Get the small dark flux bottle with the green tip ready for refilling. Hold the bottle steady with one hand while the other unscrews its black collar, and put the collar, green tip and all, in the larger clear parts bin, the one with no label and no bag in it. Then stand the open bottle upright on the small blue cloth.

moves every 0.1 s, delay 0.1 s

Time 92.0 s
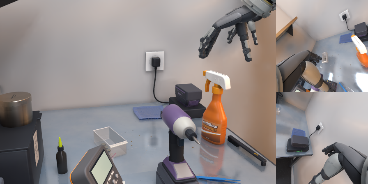C517 R603527514500600500415500552081t513490603i518589604m503590605r489590602l476588586e656430550 L551522404500600500585500448081t513510603i518411604m503411605r489410602l476412586e624524359

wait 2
Li501500500r500509501l500502501
Lm501500500r500536496l502520506
Li502500500m502500500r502554473l505545497
Lr502545457l506552473
Lr502521459l504534460
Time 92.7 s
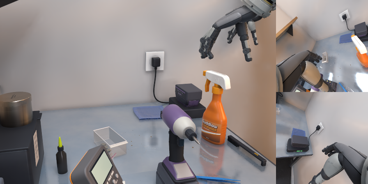C517 R603527514500600500415500552081t513490603i518589604m503590605r489590602l476588586e656430550 L551522404500600500585500448081t513510603i519411604m504411605r489445597l478433591e624524359

hold
Ll500500487
Li500501501r500500497l500499495
R492497488502501500500t500503501i500497501m500496500r500496500l500497501e488506495 L491500500500496500500t500497501i500506501m500504500
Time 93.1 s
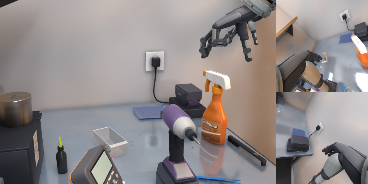C517 R603527514500600500415500552081t513490603i518589604m503590605r489590602l476588586e656430550 L551522404500600500585500448081t513511603i520411604m505411605r491466557l482467552e624524359

R480493469506501499500t500507501i500493501m500493500r500493500l500495503e471513485 L477501500500490500500t500493501i500510501m500507500
R472491456506501499500t500510501i500490501m500490500r500490500l500493504e461522480 L467502500500487500500t500490501i500511500m500510500
R470492454505501501500t500511500i500489500m500489500r500490500l500494503e462524478 L465502500500488500500t500489500m500511500
R469493457502499503500t500505501i500498500m500499500r500495500e465527479 L466501501500490500500t500489500i500506499m500511500
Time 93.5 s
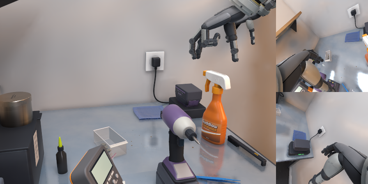C517 R595524502501600506415497553074t513496605i518582606m503583605r490583602l476583588e646436545 L543522404500600500591500459072t513504605i520422606m505417605r491466555l482467550e620520359

R467493459500498504500t501520500i500491501m500495500r500495500l501496502 L467501501500491500500t500489500i500507500m500511500
R465494461498496505500t500501500i500499500m500498500r500499500l501500500e469538490 L466501500500491501500t500489500i500510500m500511500
R465496462496494506500t500505500i500497500m500497500r500498500l500497501e467551499 L466501500500491501500t500488500i500511500m500511500
R464500467494493507500t501519496i500488498m500491499l500498501e473549498 L466502502500492500500t500499500i500501500m500502500
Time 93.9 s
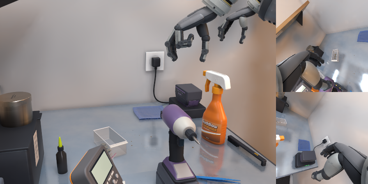C517 R581521483495600508414492550052t513511605i518573606m503577605r490576602l477578591e631449537 L528522404500600500596500473048t513491605i520430605m505431605r491466555l482467550e611510360

R463500468493492508500t500496499i500500499m500499500e478547496 L467501501500492500500t501489499i500505500m500505499r500500499l501500499
R464501469491490507500e483546498 L467502499500492501500t500501500i500502500m500502500r500500501l501500500
R463504473489488506500e489536498 L466502501500492501500t500497500i500505500m500505500
R463506477487486505500i500503500m500501500 L467501502500492500500t500496500m500502500r500500501
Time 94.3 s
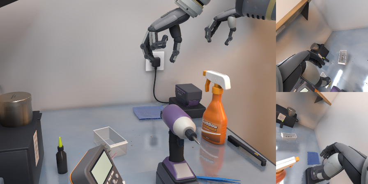C517 R564521468486599495409489540049t513511604i518571605m503574605r490576602l477576591e621470535 L512523404500600500599500485033t513482604i520437605m505437605r491466555l482467549e602498363

R464507479486485505500 L467501501500492500500t501479495i499510498m500509497r500500498l500500499
R464507482485485504500 L466502500500492500500t499500500i500502500m500501500r500500499l500501500
R465508484484485503500 L466502501500492501500t500497500i500503500m500502500
R468509487483486503500 L467502501500492501500t499509502i501496501m500497502r500500501l500500501
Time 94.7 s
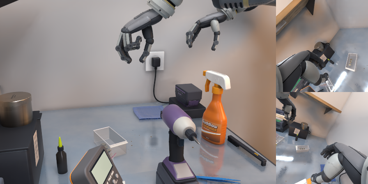C517 R548524457483595472403489522058t513504604i518574605m503575605r490576602l477576591e618482534 L497524405501600500600499497015t513472602i519444604m505444604r492466555l482467549e592484372

R470509490483488502500 L467502500500491500500
R473508493482490502500 L467501500500490500500
R476507495482492503500e499523496 L469501501500490500500m500499500
R480506499482496504500e500521498 L474501501500491501500
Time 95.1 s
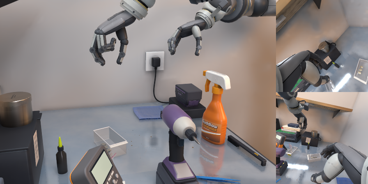C517 R535527451489583446401491507058t513504604i518574605m503575605r490576602l477576591e617494532 L483525405501600500599499511027t512480604i520441605m505441605r492466556l482467550e582476386

R484504501482500505500 L479500500499492501500
R490502504483503507500 L485500500499493500500
R494501507483506508500 L489500501500495500500
R499499510483509508500 L493500500500497500500
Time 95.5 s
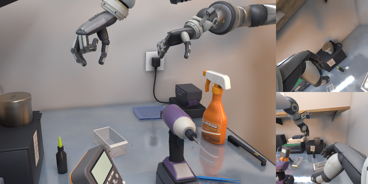C517 R527528451484565426402485508058t513504604i518574605m503575605r490576602l477576591e618504533 L473525405500600500597500524027t512480604i520440605m505440605r492466556l482467550e574477400

R503497512484510509500e514545512
R503496511488508507500e512534507
hold
hold
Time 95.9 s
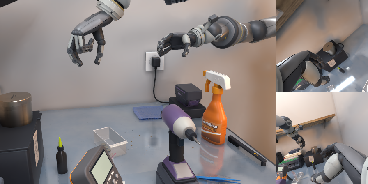C517 R527526455467544416406477525058t513504604i518574605m503575605r490576602l477576591e623520537 L471525405500600500596500526028t512480604i520440605m505440605r492466556l482467550e572478403

hold
R501500502499501501500
R505496510492504503500
R510492519485507506500e523550498
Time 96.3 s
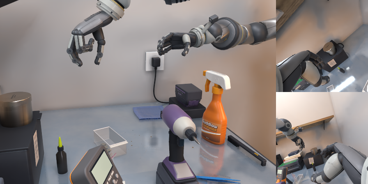C517 R527526456466542416406477527058t513504604i518574605m503575605r490576602l477576591e624522537 L471525405500600500596500526028t512480604i520440605m505440605r492466556l482467550e572478403

R513489527482508506500e531559492
R515487534480506504500e531549494
R517485539476502501500e528533507
R517484540475499499500
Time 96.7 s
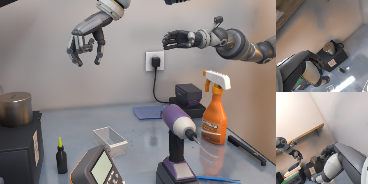C517 R532521467455517412411479542058t513504604i518574605m503575605r490576602l477576591e635543536 L471525405500600500596500526028t512480604i520440605m505440605r492466556l482467550e572478403

R511490525484499499500 L500500501
R504497507
hold
hold
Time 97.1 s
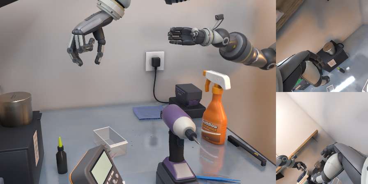C517 R537516478455496411411491545058t513504604i518574605m503575605r490576602l477576591e642549541 L471525405500600500596500526028t512480604i520440605m505440605r492466556l482467550e572478403

hold
hold
hold
hold
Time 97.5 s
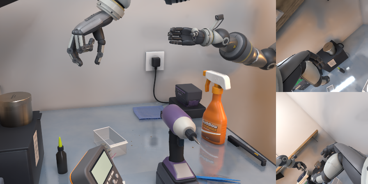C517 R537516478456496410411491545058t513504604i518574605m503575605r490576602l477576591e642549541 L471525405500600500596500526028t512480604i520440605m505440605r492466556l482467550e572478403

hold
R500500499e500502496
Re502506489
Re503510483
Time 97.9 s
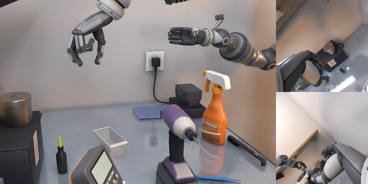C517 R537516478456496410411491544058t513504604i518574605m503575605r490576602l477576591e642549540 L471525405500600500596500526028t512480604i520440605m505440605r492466556l482467550e572478403

Re504511480
Re504510478
Re504509476
Re502507481
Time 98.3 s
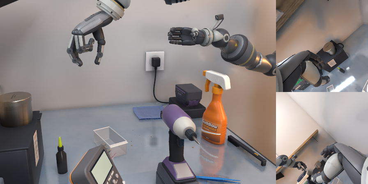C517 R537516478456496410411491544058t513504604i518574605m503575605r490576602l477576591e644554532 L471525405500600500596500526028t512480604i520440605m505440605r492466556l482467550e572478403

R499501500500500499500
hold
hold
hold
R500501500 L500502500
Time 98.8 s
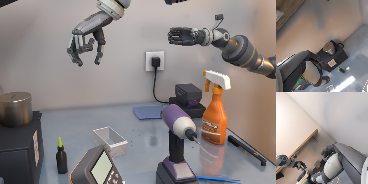C517 R537516478456497410411492544058t513504604i518574605m503575605r490576602l477576591e644555527 L471525405500600500597500526028t512480604i520440605m505440605r492466556l482467550e572478403

R499507501e499507503 L499508500e499506498
R499516501499500499500e497516505 L499517501e497511495
R497524502e496525506 L498524501499499499500e495515492
R497527501e495529505 L497527501499500499500e495518491
